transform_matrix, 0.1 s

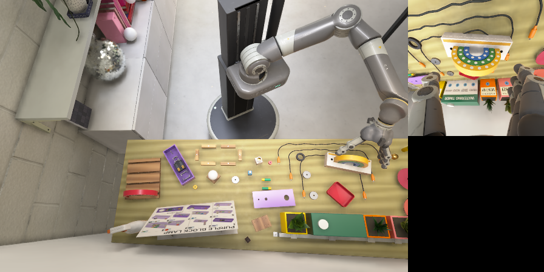R 653 255 150, 40 -30 -87, 60 80 -1, 152, tips 0 -93 176, 30 90 178, 0 91 178, -30 90 178. Base. Camera 669 -402 1230, -36 3 -93, 38 92 -12
matrix: -0.700 0.595 0.395 0.653 0.512 0.804 -0.304 0.255 -0.499 -0.011 -0.867 0.150; gripper: 0.152; thumb: 0.000 -0.093 0.176; index: 0.030 0.090 0.178; middle: 0.000 0.091 0.178; ring: -0.030 0.090 0.178
base: 0.000 0.000 0.000

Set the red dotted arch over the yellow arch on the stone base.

matrix: -0.698 0.595 0.397 0.653 0.513 0.803 -0.302 0.254 -0.499 -0.007 -0.866 0.153; thumb: 0.000 -0.091 0.176; index: 0.030 0.088 0.178; middle: 0.000 0.089 0.178; ring: -0.030 0.088 0.178
base: 0.000 0.000 0.001
